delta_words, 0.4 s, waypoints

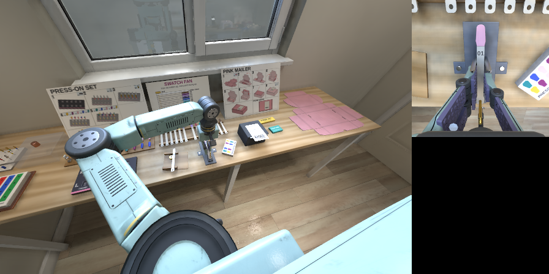R 9 547 419, 0 100 0, 96 0 27, 10. Base. Camera 589, 0 74 67, 100 0 0

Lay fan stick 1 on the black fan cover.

R right 0 tipaway 0 open 15
